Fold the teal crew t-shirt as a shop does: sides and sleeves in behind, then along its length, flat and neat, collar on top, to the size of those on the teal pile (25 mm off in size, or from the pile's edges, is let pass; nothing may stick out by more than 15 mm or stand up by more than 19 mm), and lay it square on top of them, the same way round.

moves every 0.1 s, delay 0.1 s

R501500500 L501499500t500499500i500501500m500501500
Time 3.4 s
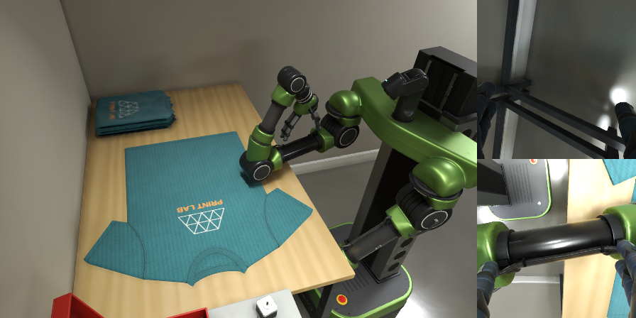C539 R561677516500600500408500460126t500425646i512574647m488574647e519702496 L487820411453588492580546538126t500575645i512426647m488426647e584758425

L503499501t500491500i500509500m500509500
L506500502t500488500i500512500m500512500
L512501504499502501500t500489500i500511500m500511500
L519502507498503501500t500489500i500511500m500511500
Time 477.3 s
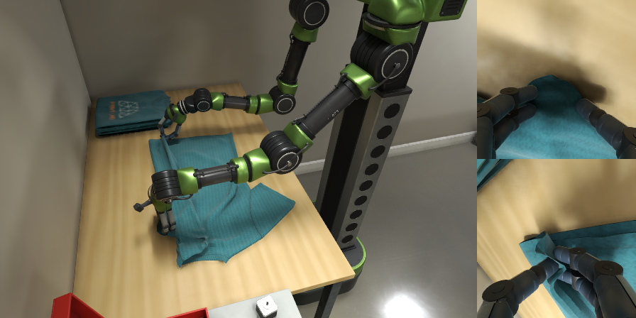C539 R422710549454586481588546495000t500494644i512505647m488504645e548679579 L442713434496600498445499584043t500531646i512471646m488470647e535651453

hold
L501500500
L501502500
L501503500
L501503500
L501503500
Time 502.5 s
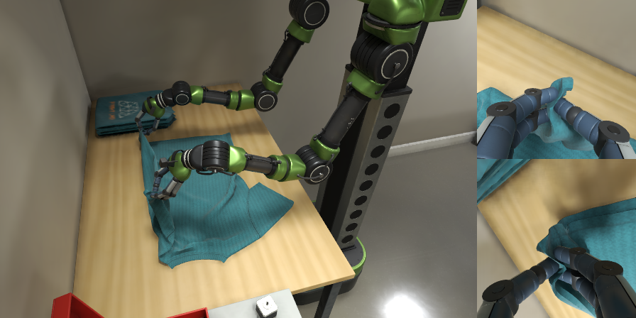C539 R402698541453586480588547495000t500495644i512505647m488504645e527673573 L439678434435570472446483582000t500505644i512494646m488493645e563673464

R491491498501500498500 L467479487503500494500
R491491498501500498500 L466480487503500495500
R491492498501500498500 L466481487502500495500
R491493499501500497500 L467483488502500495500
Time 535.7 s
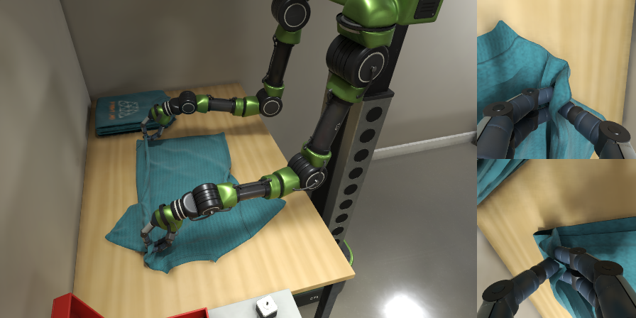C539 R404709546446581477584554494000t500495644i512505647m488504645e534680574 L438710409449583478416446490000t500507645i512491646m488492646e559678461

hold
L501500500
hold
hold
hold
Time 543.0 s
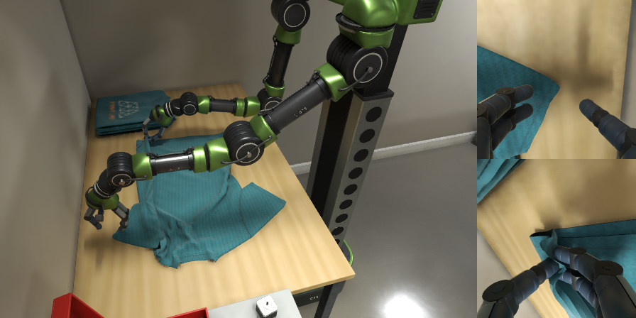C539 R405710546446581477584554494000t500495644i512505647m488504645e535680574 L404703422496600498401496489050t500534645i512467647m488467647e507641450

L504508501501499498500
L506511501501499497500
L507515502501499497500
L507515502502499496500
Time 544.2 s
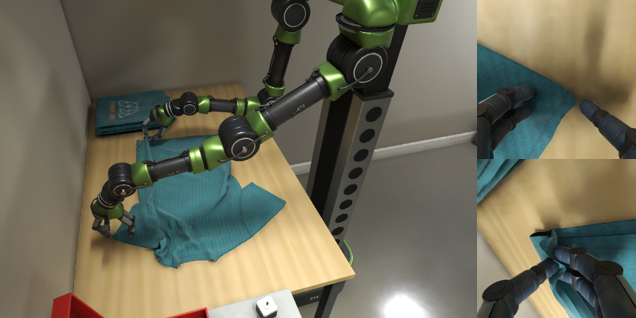C539 R405710546446581477584554494000t500495644i512505647m488504645e535680574 L408713423505600502401505486050t500534645i512467647m488467647e503636448

hold
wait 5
L503498501
L503499501
L503501501
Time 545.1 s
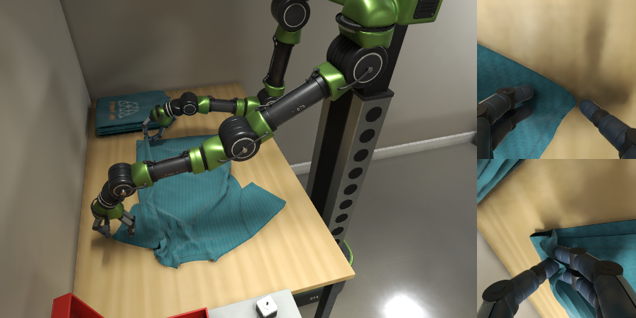C539 R405710546446581477584554494000t500495644i512505647m488504645e535680574 L408713423505600502401505486050t500534645i512467647m488467647e504636448

L502502500
L501503500
L502503501
L502503501
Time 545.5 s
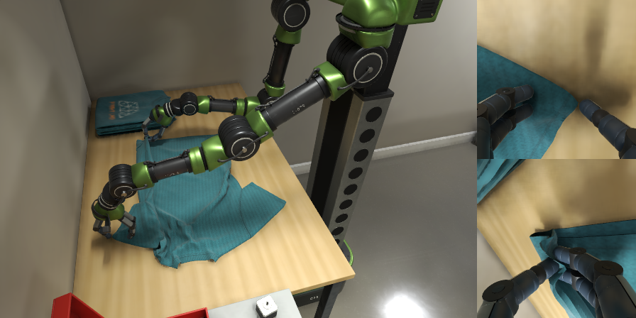C539 R405710546446581477584554494000t500495644i512505647m488504645e535680574 L408715423505600502401505486050t500534645i512467647m488467647e503635448

L503504501
L503504501
hold
hold
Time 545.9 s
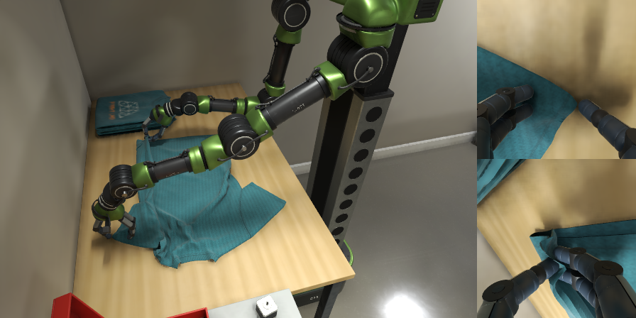C539 R405710546446581477584554493000t500495644i512505647m488504645e535680574 L408715423504600502401504486049t500533645i512467647m488467647e503635448

Lt500502501
L504503501
Lt500503501
hold
Li500501500
Lt500504501
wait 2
Lt500496501i500505500m500505500
hold
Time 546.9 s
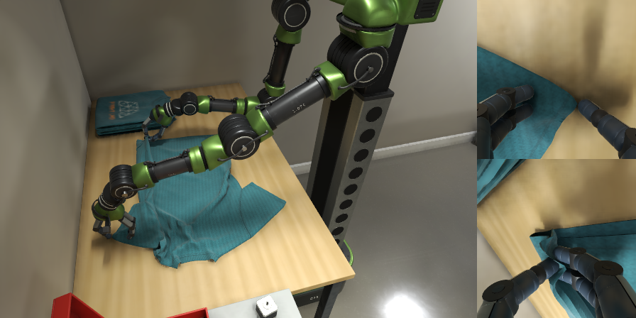C539 R405710546446581477584554493000t500495644i512505647m488504645e534680574 L408715423504600502401504486049t500533645i512467647m488467647e503635448

L504502501t500495500i500505500m500505500
Lt500495500i500505500m500505500
L505503501t500494500i500505500m500505500
Li500505500m500505500
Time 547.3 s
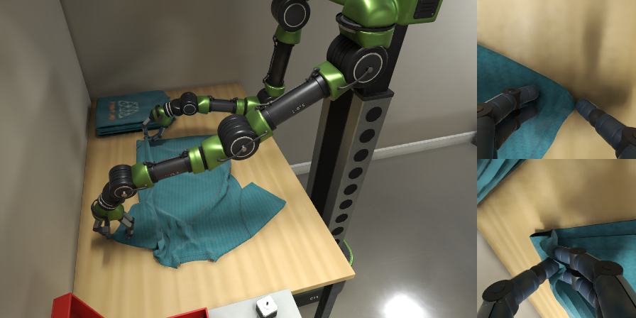C539 R405710546446581477584554493000t500495644i512505647m488504645e534680574 L407715423504600502401504486040t500530646i512473647m488473647e503635448

Lt500494500i500505500m500505500
Lt500494500i500505500m500505500
Lt500494500i500505500m500505500
Lt500494500i500505500m500505500
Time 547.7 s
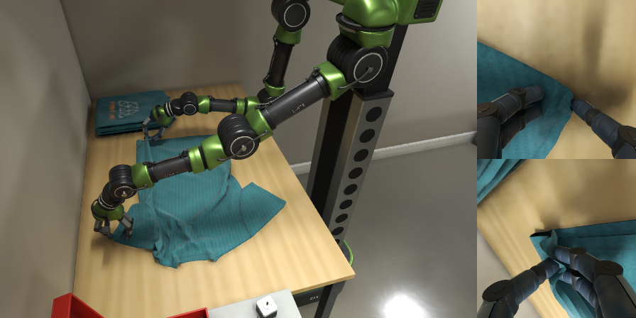C539 R405710546446581477584554493000t500495644i512505647m488504645e535680574 L407715423504600502401504486028t500525646i512479647m488479647e503635448

Lt500494500i500505500m500505500
Lt500494500i500505500m500505500
Lt500494500i500505500m500506500
Lt500494500i500505500m500506500
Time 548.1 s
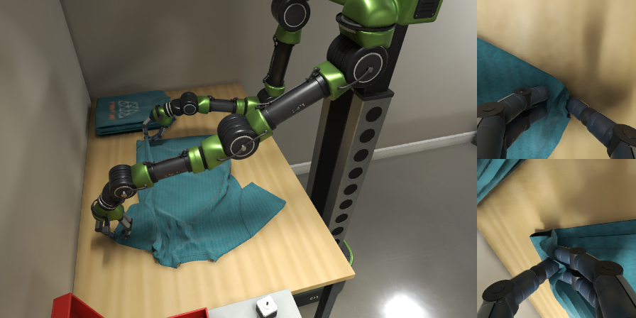C539 R405710546446581477584554493000t500495644i512505647m488504645e535680574 L407715423504600502401504486019t500520646i512484647m488484647e503635448

Lt500494500i500505500m500506500
Lt500494500i500505500m500506500
Lt500494500i500505500m500506500
Lt500494500i500505500m500506500
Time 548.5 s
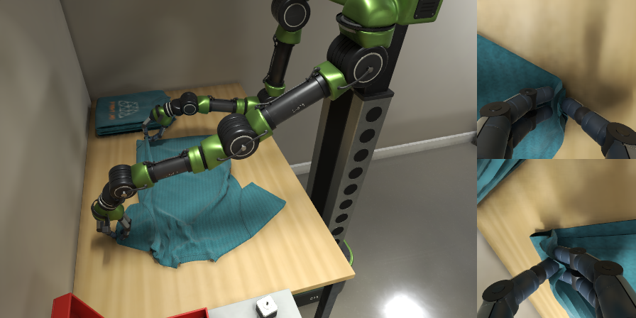C539 R405710546446581477584554494000t500495644i512505647m488504645e534680574 L407715423504600502401504486007t500514646i512489647m488490647e503634448

Lt500494500i500505500m500506500
Lt500493499i500506499m500506499
Lt500492499i500506499m500507499
Lt500497499i500507499m500503499
Lt500489495i500507497m500508496
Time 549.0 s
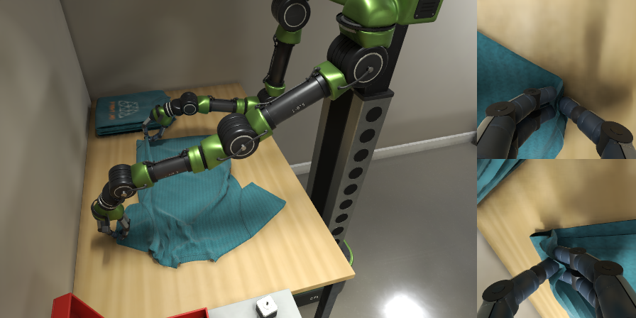C539 R405710546446581477584554493000t500495644i512505647m488504645e534680574 L407714423504600502401504486001t500511647i512492648m488493648e502634448

Lt500476487i500518491m500519490
L504503501t500466478i500526485m500527485
Lt500464476i500528484m500529483
hold
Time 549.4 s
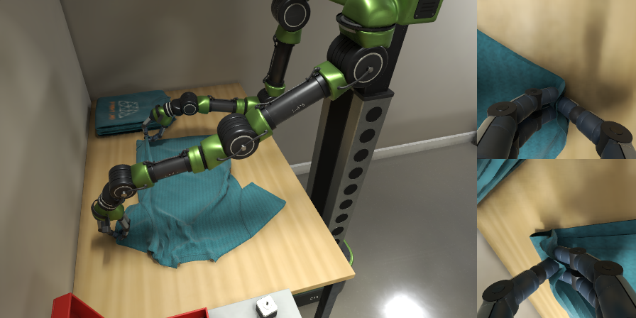C539 R405710546446581477584554494000t500495644i512505647m488504645e534680574 L408715423505600502401505486000t500509646i512494646m488496647e502634448

Lm500527484
L504503501i500526485
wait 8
L503502501
hold
L503503501
hold
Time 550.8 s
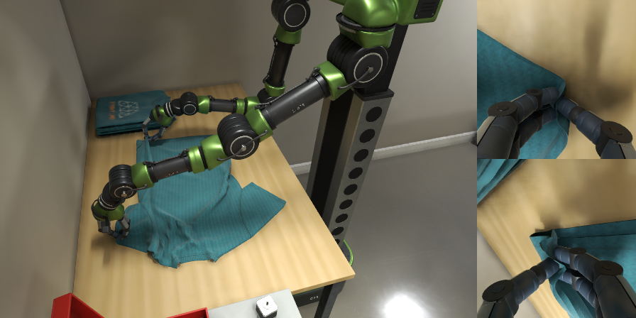C539 R405710546446581477584554494000t500495644i512505647m488504645e534680574 L408715423505600502401505486000t500509646i512494646m488496647e502634448

hold
hold
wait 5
L503500501500500501500
hold
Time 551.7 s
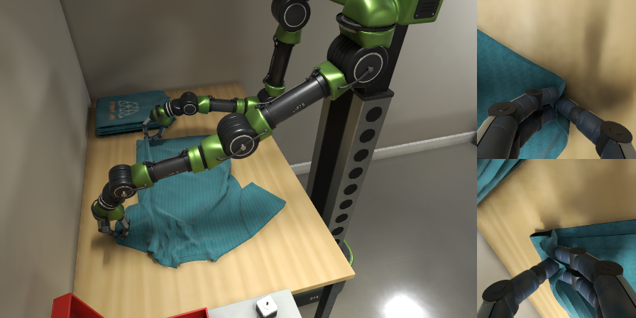C539 R405710546446581477584554493000t500495644i512505647m488504645e534680574 L408715423505600502401505486000t500509646i512494646m488496646e503635448

L504497501499500502500
L505493502499500503500
L507488502498500505500
L508483503498500506500
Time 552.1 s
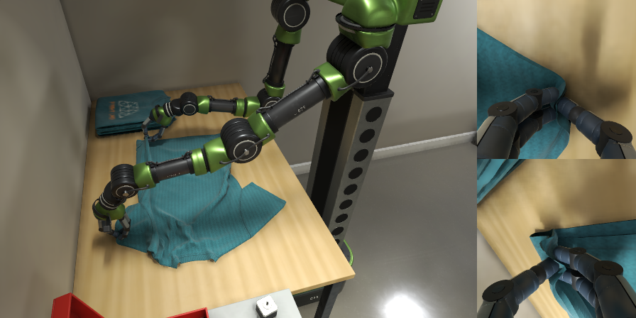C539 R405710546446581477584554494000t500495644i512505647m488504645e535680574 L408714423503600501401503486000t500509646i512495646m488496646e506640449

L509481503497500507500
L510481504497501508500
L511481504496501508500
L512481504497501508500
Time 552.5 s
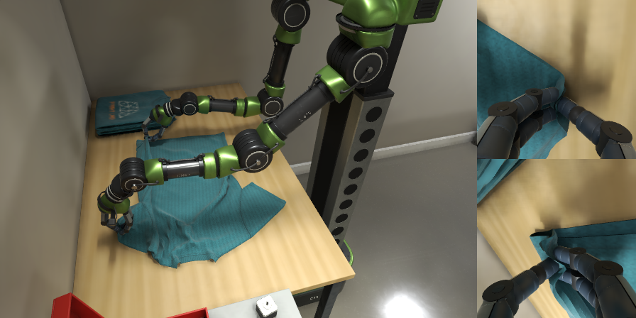C539 R405710546446581477584554494000t500495644i512505647m488504645e535680574 L410708424494600498401494486000t500509646i512495646m488496646e514651452

L513480505497500507500
L514481505497500507500
L516480506497500507500
L518480506497501507500
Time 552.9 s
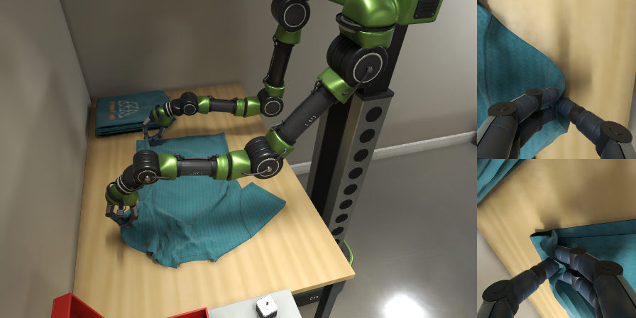C539 R405710546446581477584554494000t500495644i512505647m488504645e535680574 L414701425485599494402484487000t500509646i512495646m488496646e523660455

L520479507497501506500
L521480508497501506500
L522481508497500506500
L522484508497500507500
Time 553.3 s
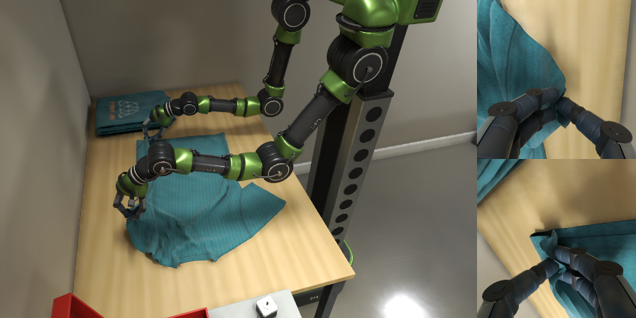C539 R405710546446581477584554494000t500495644i512505647m488504645e534680574 L421694427477597490404475489000t500509646i512495646m488497646e532666458

L522486508497501507500
L523490508497501507500
L523494508497501506500
L522499507497500505500
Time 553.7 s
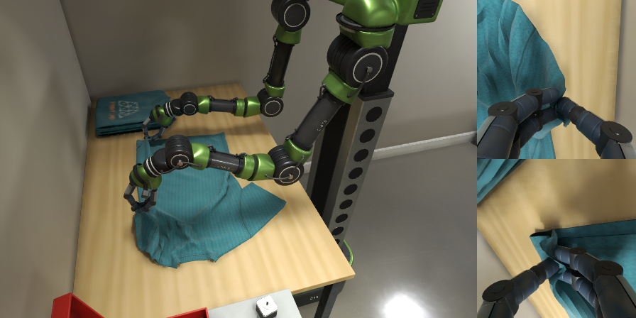C539 R405710546446581477584554494000t500495644i512505647m488504645e534680574 L429689430467593486406466491000t500509646i512495646m488497646e544673462

L522504507497500505500
L522508507498500505500
L523511508498500505500
L522513508498500505500
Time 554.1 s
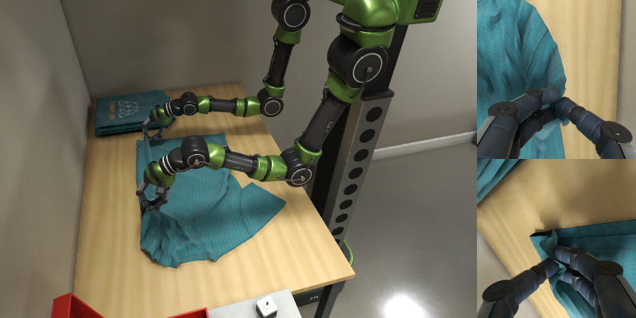C539 R405710546446581477584554494000t500495644i512505647m488504645e534680574 L435690433462591483408461492000t500509646i512495646m488497646e551676464

L522515508498500505500
L522516507498500505500
L522516507498500505500
L522515507498500505500
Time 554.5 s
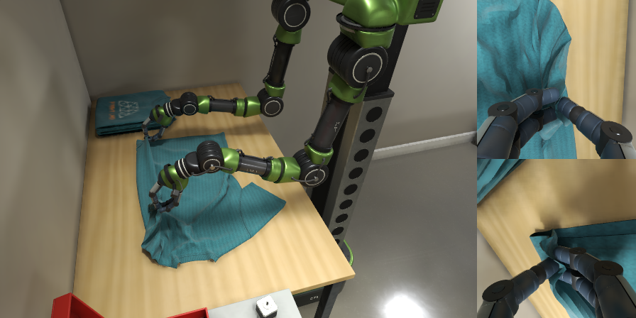C539 R405710546446581477584554494000t500495644i512505647m488504645e534680574 L443695435457588481411455493000t500509646i512495646m488497646e563679467

L521515507498500504500
L520515506499500503500
L520516506499500503500
L519517506
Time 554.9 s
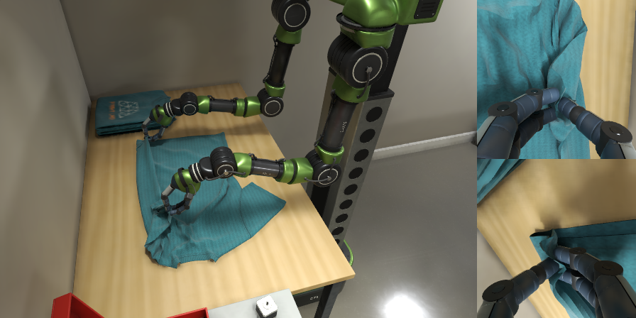C539 R405710546446581477584554494000t500495644i512505647m488504645e534680574 L451701438452585479414450494000t500509646i512495646m488497646e576681471

L518516506499500502500
L516514505499500502500
L514512504499500502500
L512510503499500502500
